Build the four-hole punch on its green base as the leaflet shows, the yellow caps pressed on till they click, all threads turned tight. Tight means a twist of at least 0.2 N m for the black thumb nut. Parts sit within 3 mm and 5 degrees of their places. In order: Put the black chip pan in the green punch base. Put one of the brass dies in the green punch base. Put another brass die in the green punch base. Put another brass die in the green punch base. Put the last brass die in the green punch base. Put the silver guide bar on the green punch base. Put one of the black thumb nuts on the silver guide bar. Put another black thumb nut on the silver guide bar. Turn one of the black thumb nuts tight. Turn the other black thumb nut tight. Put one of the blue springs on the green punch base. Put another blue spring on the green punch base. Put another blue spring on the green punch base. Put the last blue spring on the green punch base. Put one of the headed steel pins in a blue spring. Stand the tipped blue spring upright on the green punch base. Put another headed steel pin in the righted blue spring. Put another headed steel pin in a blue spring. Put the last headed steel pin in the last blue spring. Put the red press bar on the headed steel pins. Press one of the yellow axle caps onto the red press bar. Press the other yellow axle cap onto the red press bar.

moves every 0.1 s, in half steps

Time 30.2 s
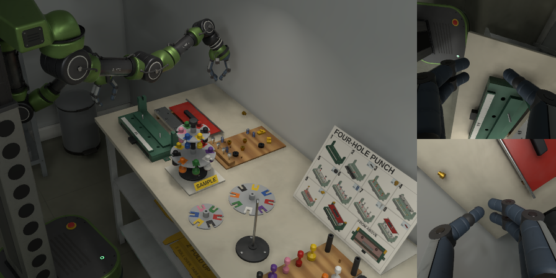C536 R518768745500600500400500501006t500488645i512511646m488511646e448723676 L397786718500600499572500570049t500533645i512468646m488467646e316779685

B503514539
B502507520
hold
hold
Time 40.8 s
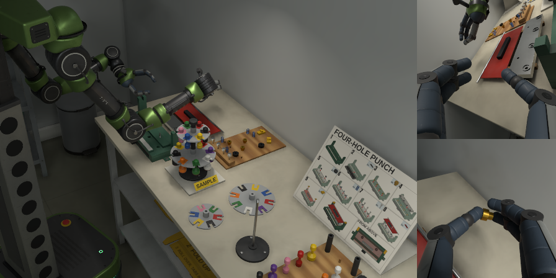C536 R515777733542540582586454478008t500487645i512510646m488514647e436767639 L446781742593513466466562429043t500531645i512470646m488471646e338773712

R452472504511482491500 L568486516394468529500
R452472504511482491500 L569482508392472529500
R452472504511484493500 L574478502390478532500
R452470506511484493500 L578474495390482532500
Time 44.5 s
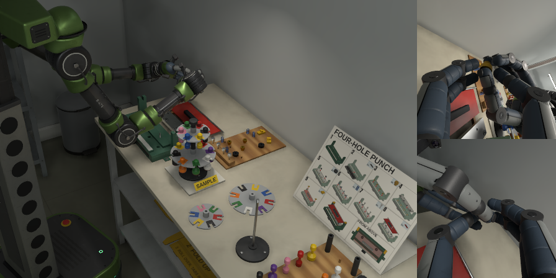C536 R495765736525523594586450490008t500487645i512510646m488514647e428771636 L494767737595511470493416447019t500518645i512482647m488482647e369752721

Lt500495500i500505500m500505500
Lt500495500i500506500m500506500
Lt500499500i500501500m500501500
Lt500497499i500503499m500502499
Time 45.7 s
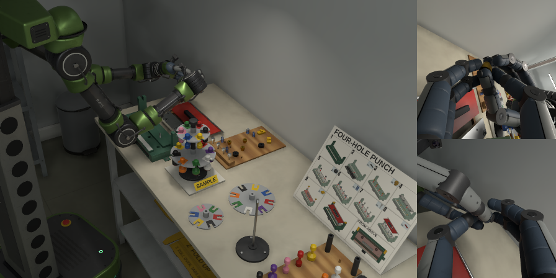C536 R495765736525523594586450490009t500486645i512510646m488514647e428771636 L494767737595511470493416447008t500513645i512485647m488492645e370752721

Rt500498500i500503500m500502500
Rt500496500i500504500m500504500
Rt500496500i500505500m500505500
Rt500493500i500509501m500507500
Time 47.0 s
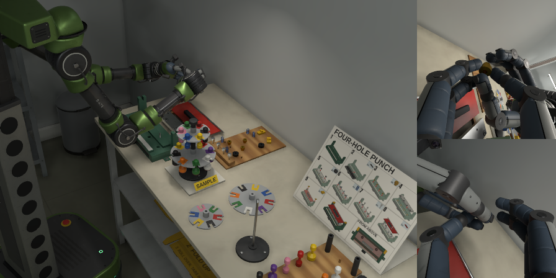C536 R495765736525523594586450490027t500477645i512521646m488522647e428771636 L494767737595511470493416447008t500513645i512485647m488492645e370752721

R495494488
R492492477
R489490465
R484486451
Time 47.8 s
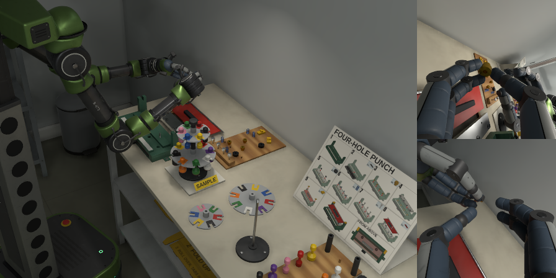C536 R493763726525523594586450490027t500477645i512521646m488522647e425773631 L490767740594518471498418443008t500513645i512485647m488492645e366755721

L385480604543488561500
L375480613550484572500
L373484613557480581500
L373492609558476589500
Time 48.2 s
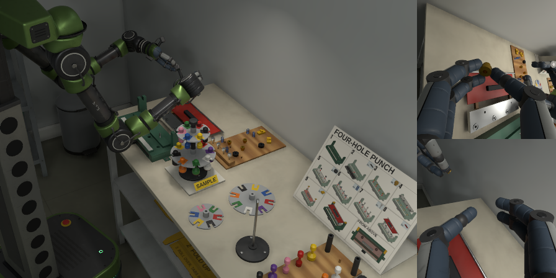C536 R493762726525523594586450490027t500477645i512521646m488522647e424773631 L470765758579560489532444424008t500513645i512485647m488492645e356761723

L368500604556472594500
L362504596548470594500
L359506588542472589500
L374506577530478574500
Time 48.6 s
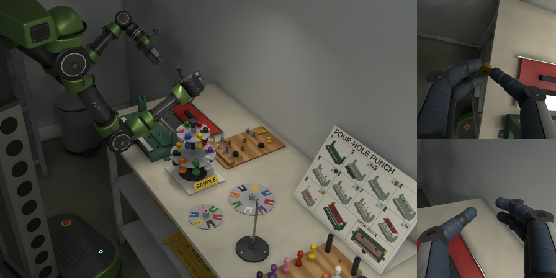C536 R493762726525523594586450490027t500477645i512521646m488522647e424773631 L449767774542589518561488421008t500513645i512485647m488492645e356759726

L397506563519484555500
L433504540509492533500
L464502521504496518500
hold
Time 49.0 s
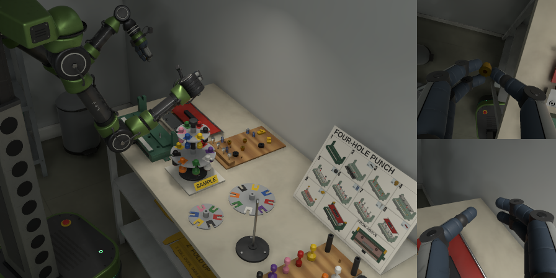C536 R493762726525523594586450490027t500477645i512521646m488522647e424773631 L438768781524594526566504425008t500513645i512485647m488492645e357757729

L494500501
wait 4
L500500498
hold
Lt500496499i500508497m500502499
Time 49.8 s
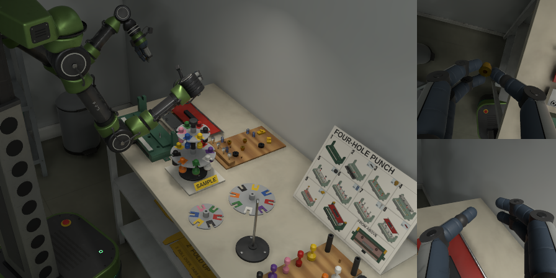C536 R493762726525523594586450490027t500477645i512521646m488522647e424773631 L438768781523594526566505425008t500513645i512485647m488492645e357757729

hold
hold
R498494498 L498494498
R498484498e502484502 L498484498e502484502
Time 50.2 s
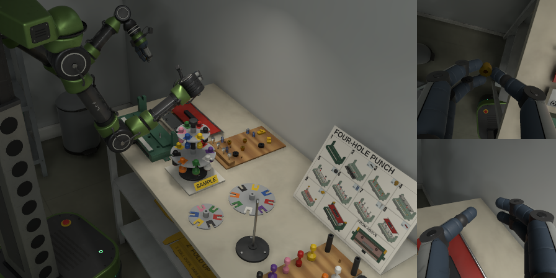C536 R493762726525523594586450490027t500477645i512521646m488522647e424773631 L438768781523594526566505425007t500514645i512486647m488493644e357757729

R498468498e502468502 L498468498e502468502
R498450500e504452502 L498450500e502450502
R498434500e506442503 L498434500e504440504
R498430500e506440503 L496430500e504438504
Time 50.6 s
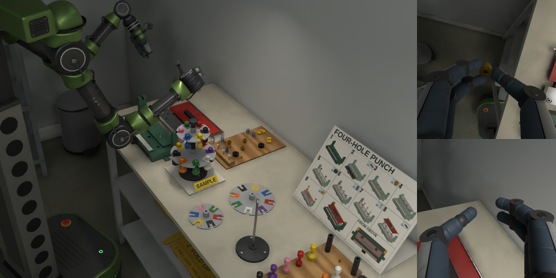C536 R493756726525523594586450490027t500477645i512521646m488522647e425767631 L438762781523594526566505425007t500514645i512486647m488493644e358751729

R498434498e504440504 L498434498e504438504
R498438498e504440504 L498436498e502440502
R498440498e502440502 L498440498m500499500e502440502
R498440498e502440502 L498438500e502440502
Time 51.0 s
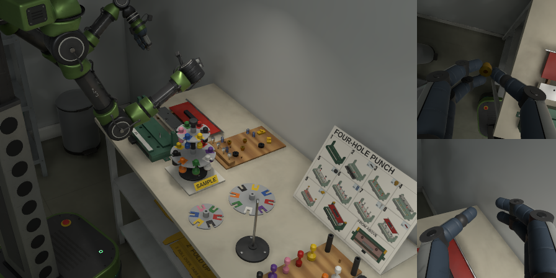C536 R493746726525523594586450490027t500477645i512521646m488522647e425758632 L438752781523594526566505425007t500514645i512486647m488493644e358742729

R498440498e502440502 L498440500e502440502
R496442498e502440502 L498442500e502440502
R496442500e502440502 L498444498e500440500
R498450500e500440500 L498450498e498442498
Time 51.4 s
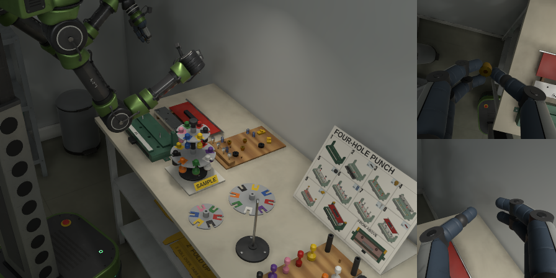C536 R493737726525523594586450490027t500477645i512521646m488522647e425749632 L438743781523594526566505425008t500514645i512486647m488492644e358733729

R498462500e498452500 L498464498e498454498
hold
hold
hold
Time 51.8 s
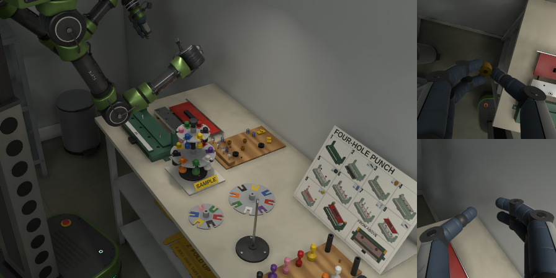C536 R493733726525523594586450490027t500477645i512521646m488522647e424744631 L438739781523594526566505425008t500514645i512486647m488492644e357727729

hold
R514516481492496483500t500497500i500504500m500503499
R533538461485490461500t500489500i500511500m500510499 L496496498
R559566437472480436500
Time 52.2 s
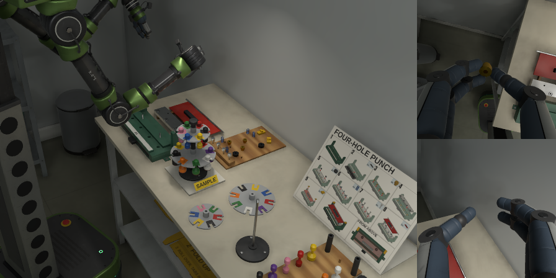C536 R494734725525523594584447491030t500476645i512523647m488524647e425743631 L438739781523594526566505425008t500514645i512486647m488492644e357727729

R578584423461472419500m500507500
R593594416450462414500
R599598413440456415500
R599600409433450423500
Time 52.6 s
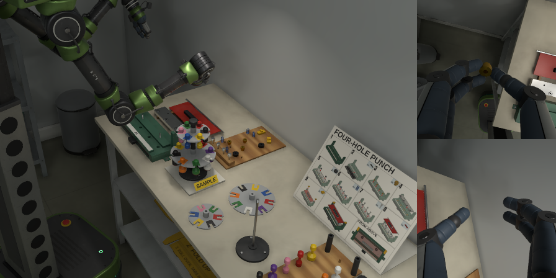C536 R508749712521534592550416520048t500466645i512532647m488532646e430742630 L438738781523594526566505425008t500514645i512486647m488492644e357727729

R596600407426446430500
R592598404421442441500
R586596402417438449500
R579592397414434457500
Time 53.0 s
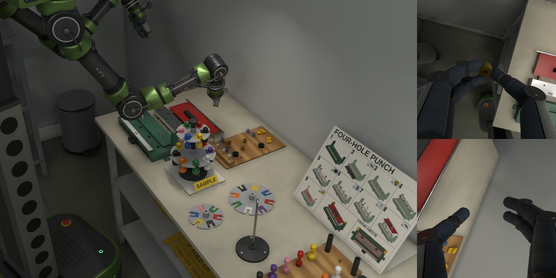C536 R523766697512562577508422562049t500466645i512532646m488532646e439737633 L438738781523594526566505425008t500514645i512486647m488492644e357727729

R573588393413430465500
R567580392413426471500
R565574390414424477500
R565568388416422481500
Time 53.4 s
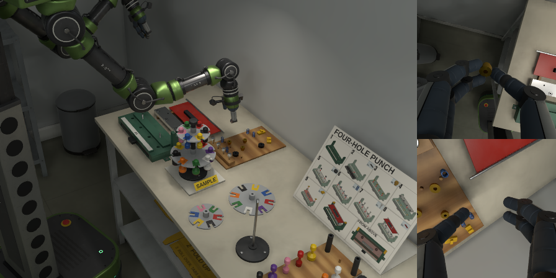C536 R534780680500589545468458585049t500466645i512532646m488532646e448730637 L438738781523594526566505425008t500514645i512486647m488492644e357727729

R565562390420420483500
R562554402432426484500
R555544419447438487500
R540528448467458489500
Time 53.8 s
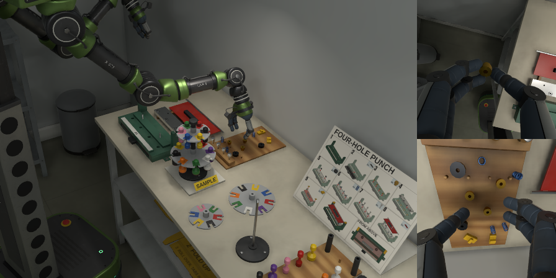C536 R543789665497599511436490576049t500466645i512532646m488532646e453726639 L438739781523594526566505425008t500514645i512486647m488492644e357727729

hold
hold
R500498498
hold
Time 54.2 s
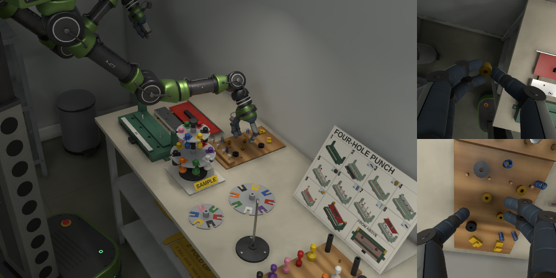C536 R547792660499600500426500567049t500466645i512532646m488532646e454725639 L438738781523594526566505425008t500514645i512486647m488492644e357727729

hold
hold
R498514500t500504500i500496500m500496500
R498532500t500512500i500488500m500488500
R498546498t500512500
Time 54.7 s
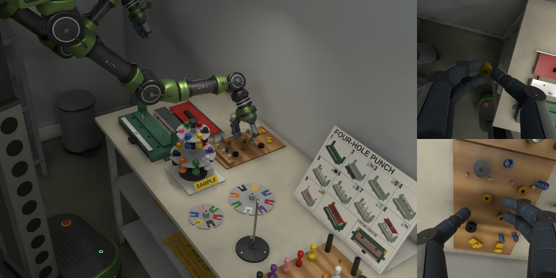C536 R547794660500600500426500567041t500470646i512529647m488528646e454725639 L438738781523594526566505425008t500514645i512486647m488492644e357727729

R498550500t500512500i500488500m500488500
R496546498t500512500i500488500m500488500
R496536500t500502500i500498500m500499500
R496522500t500505498i500496499m500496499
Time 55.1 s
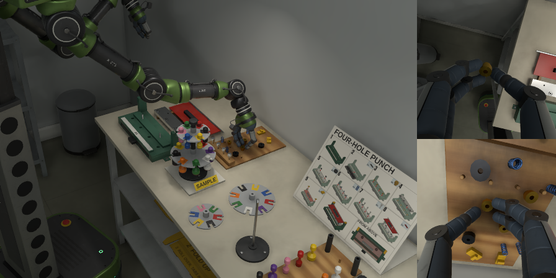C536 R547801660500600500426500567015t500484646i512516647m488515647e456723640 L438738781523594526566505425008t500514645i512486647m488492644e357727729

R496510500t500502500i500498500m500498500
Rt500505499i500496499m500496499
R496500498t500506499i500495499m500495499
Rt500506498
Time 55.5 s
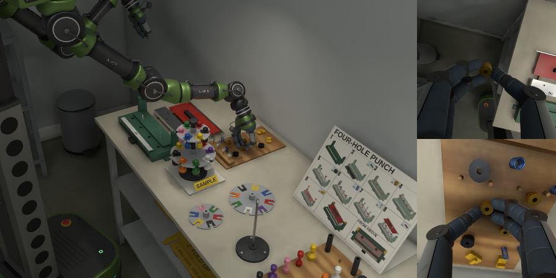C536 R547803660500600500426500567010t500486645i512515646m488513646e457722640 L438738781523594526566505425008t500514645i512486647m488492644e357727729

Ri500494498m500497499
hold
hold
Rm500499500
hold
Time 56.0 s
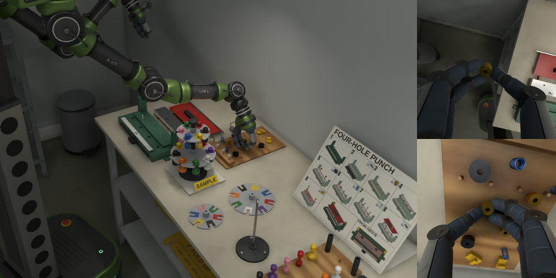C536 R547803660500600500426500567008t500487645i512515646m488510645e457722640 L438738781523594526566505425008t500514645i512486647m488492644e357727729

R496492500
R496484500
R496470500
R494454501502504500500 L498500498
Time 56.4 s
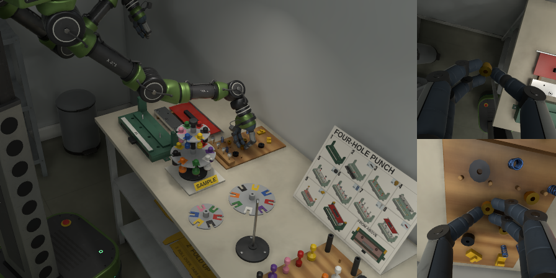C536 R547801660500600500426500567008t500487645i512515647m488509645e456723640 L438738781523594526566505425008t500514645i512486647m488492644e357727729

R474438504514526497500 L497508486496500504500
R451432508528550496500 L497518470495498510500
R427436518542572492500 L496532450489496517500
R416444527551584490500 L496540434488496521500
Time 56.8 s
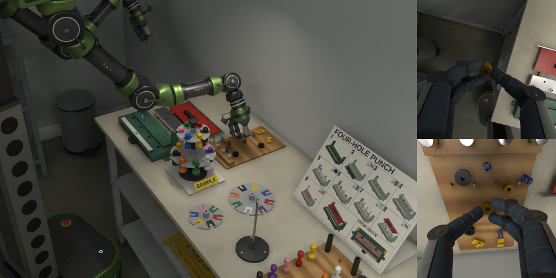C536 R540791662505599514445491583008t500487645i512515647m488509645e449730637 L438742776517596523566506425008t500514645i512486647m488492644e358728727

R415452535557590489500 L495544422486494521500
R415460539559592489500 L495544418486496521500
R419462541561594491500 L493542416488496519500
R419466539559596491500 L491540414487496517500
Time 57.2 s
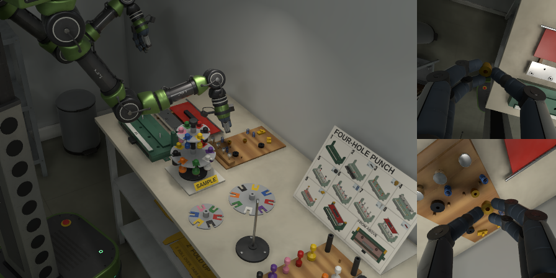C536 R528785669524590537488465593008t500487645i512515647m488509645e435739631 L437749764506599516567508426008t500514645i512486647m488492644e359730722

R421466535560596493500 L489540415489498515500
R420468531558596497500 L487540415489498513500
R420468523556596501500 L485542415489498513500
R417470519555598505500 L483542415489498513500
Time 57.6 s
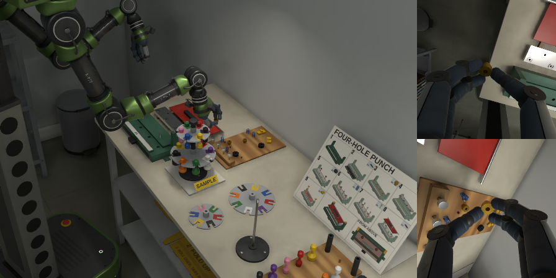C536 R517780674548576544531438572008t500487645i512515647m488509645e421745626 L435755750498599510567509427008t500514645i512486647m488492644e357733716

R415476511551598510500 L481542415489498511500
R410480508549598514500 L479542418491498509500
R406486502546596518500 L477544418491496509500
R400492499544596524500 L477546420491496509500
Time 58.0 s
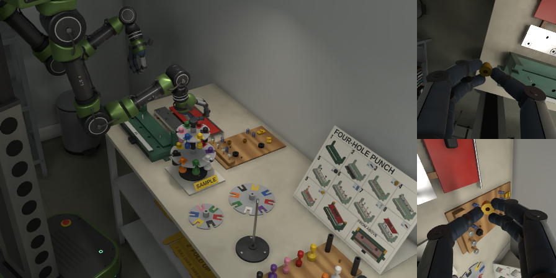C536 R504777675564570533563428529008t500487645i512515647m488509645e408749621 L432762737492600505568509427008t500514645i512486647m488492644e354737710

R393498497541594531500 L477548422491496509500
R387504496537592535500 L475550422491496507500
R381510496534592541500 L477552424493496507500
R375516495532592545500 L477554424493494507500
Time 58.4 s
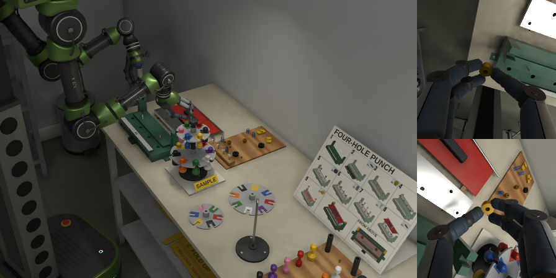C536 R487778674563576515578440479008t500487645i512515647m488509645e398750616 L429770725488599500569509428008t500514645i512486647m488492644e349741704

R369522495529592552500 L480558425493494507500
R367528495527592556500 L482560427493494507500
R367532495523592560500 L486566431495494506500
R371538495519592563500 L492568434497492506500i500509497m500499501
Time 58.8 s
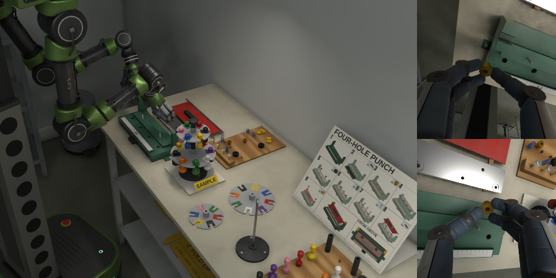C536 R466782673542591501569469435008t500487645i512515647m488509645e390750611 L426780714484599497571509430008t500514645i512486647m488492644e344743699

R385546494518592565500 L501572440499492506500
R403552492515590563500 L507574443499490506500m500501500
R431554486513580553500 L512566453500492504500
R456552484510566541500 L513554465
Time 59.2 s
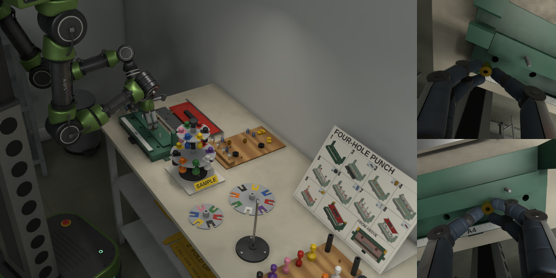C536 R451791672510599496538492408008t500487645i512515647m488509645e385749607 L427791705481598495574511434008t500514645i512486647m488492645e342744696

R479536486504544526500 L510534477502496502500
R491520491503524514500
hold
hold
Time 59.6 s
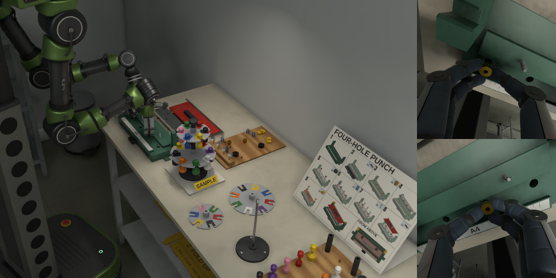C536 R449794670501600497524497403008t500487645i512515647m488509645e383748606 L429794703480598496575513435008t500514645i512486647m488492645e343744695

hold
R496502500492500503500 L496504500496500496500
R494504503486500505500 L496508500494500495500
R494506503 L496510502494500495500
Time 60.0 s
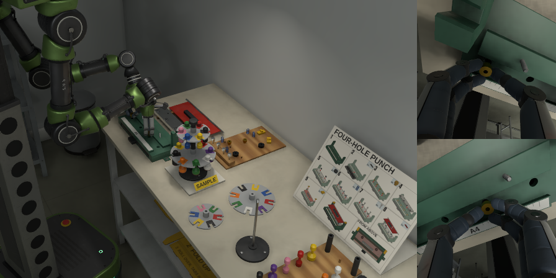C536 R449795670500600494524495403008t500487645i512515647m488509645e384749606 L428795703481598494575511435008t500514645i512486647m488492645e342744696

R494506503 L498510502
R496506500 L498508500
R498506500 L498508498
R498506500
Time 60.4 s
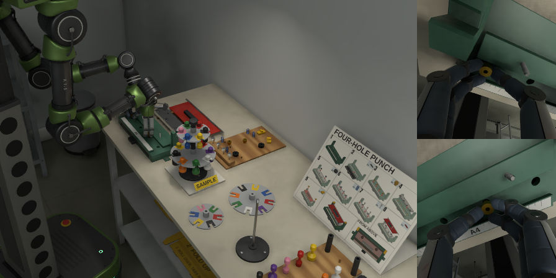C536 R449796671498600491524492403008t500487645i512515647m488509645e385749607 L429797703483598493575509435008t500514645i512486647m488492645e342745696

R498506500 L498504500
R498506500 L498504500
Ri500493498 L498504500
R498504498
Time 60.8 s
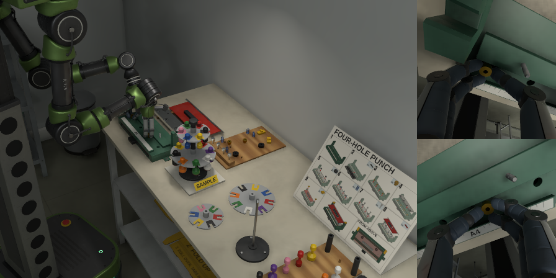C536 R449797671498600491524492403008t500487645i512515647m488509645e385749607 L429797703483598493575508435008t500514645i512486647m488492645e342745696

R498504498
hold
hold
hold
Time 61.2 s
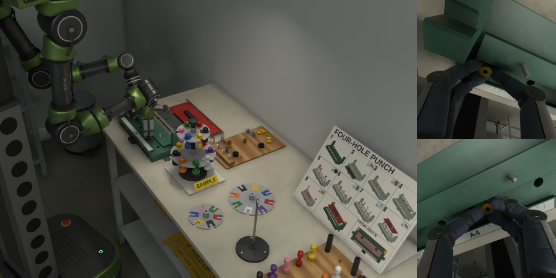C536 R449798671498600491524492403008t500487645i512515647m488509645e385749607 L429797703483598493575508435007t500514645i512486647m488492645e342745696

hold
Rt500502500i500496499 Lt500498499i500504498
Rt500499500i500499500 Lt500499500i500501500m500501500
R500498498t500498500i500501500m500502500 Lt500502500i500499500m500498500
Rt500497500i500503500m500503500 Lt500503500i500497500m500497500
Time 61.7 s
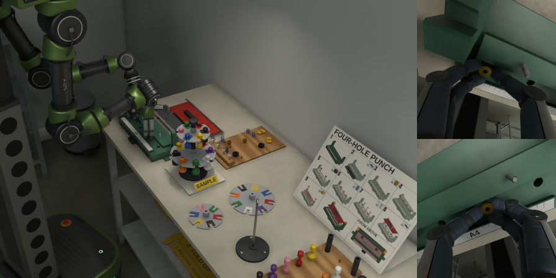C536 R449798670498600491524492403010t500486645i512516647m488510645e385749607 L429797703483598493575508435009t500514645i512485647m488492645e342745696

Rt500496500i500504499m500505500 Lt500505500i500496500m500495500
Lt500505500i500496500m500495500
Rt500497500i500502500 Lt500505501i500496500
Lt500505501
